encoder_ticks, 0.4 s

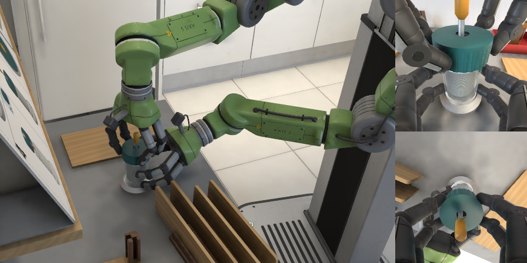R joints -34 36 42 20 139 120 -140, 567 123 101, 1 0 -100, 69 -73 1, 40, tips 19 -28 146, 18 29 146, -18 29 146, -18 -28 146. L joints -29 -26 33 80 98 53 -28, 563 122 43, 92 25 -30, 26 -97 0, 42, tips 18 29 146, 18 -29 146, -18 -30 146, -18 30 146. Torso joints 658. Camera 708 989 865, -23 -74 -63, -97 25 6
1665,2463,2521,2270,3625,3409,450,40,19,-28,146,18,29,146,-18,29,146,-18,-28,146,1718,1757,2418,2962,3160,2654,1731,42,18,29,146,18,-29,146,-18,-30,146,-18,30,146,658

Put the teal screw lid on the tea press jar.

1662,2469,2449,2366,3596,3450,988,26,18,-2,136,21,-10,129,-15,-10,129,-15,10,130,1717,1757,2416,2963,3154,2653,1737,28,18,2,135,18,8,129,-18,9,129,-18,-9,130,658
